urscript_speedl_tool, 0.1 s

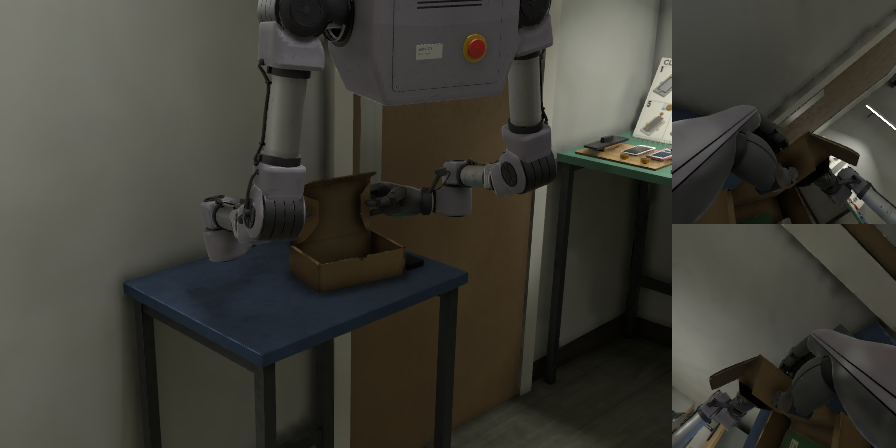R 68 653 2060, -75 1 -67, -67 -5 74, 18, tips 15 30 124, 22 63 125, 5 63 126, -12 63 121, -32 64 110. L -71 652 1982, 95 1 30, 30 5 -95, 18, tips 15 -30 124, 22 -63 126, 5 -62 125, -12 -63 121, -32 -64 109. Base. Camera 796, 0 33 95, 100 0 0

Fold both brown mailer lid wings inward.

speedl(in_tool([-0.001, 0.002, 0.007, 0.00, 0.00, 0.00]), a=5) # right
rq_move(210) # right
set_thumb([0.010, -0.002, 0.010]) # right
set_index([0.000, 0.000, 0.000]) # right
set_middle([0.000, 0.000, 0.000]) # right
set_ring([0.000, 0.000, 0.000]) # right
set_little([0.000, 0.000, 0.000]) # right
speedl(in_tool([0.002, -0.001, 0.007, 0.00, 0.00, 0.00]), a=5) # left
rq_move(210) # left
set_thumb([0.000, 0.000, 0.000]) # left
set_index([0.000, 0.000, 0.000]) # left
set_middle([0.000, 0.000, 0.000]) # left
set_ring([0.000, 0.000, 0.000]) # left
set_little([0.000, 0.000, 0.000]) # left
set_base([0.000, 0.000, 0.00])
